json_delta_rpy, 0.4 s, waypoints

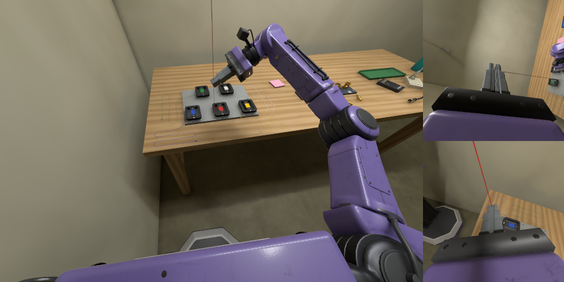R 591 -80 266, -16 85 -49, 87 36 34, 0. L 343 -25 799, 87 -49 1, -4 -9 -100, 3. Camera 125 -9 537, 61 -8 -79, -12 -99 0

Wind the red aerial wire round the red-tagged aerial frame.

{"right": {"position": {"x": -13.5, "y": 5.7, "z": -6.9}, "rotation": {"roll": -0.9, "pitch": 0.6, "yaw": -1.5}}, "left": {"position": {"x": -6.4, "y": 3.5, "z": -15.8}, "rotation": {"roll": 2.8, "pitch": 1.7, "yaw": 0.5}, "grip": 0.00}}
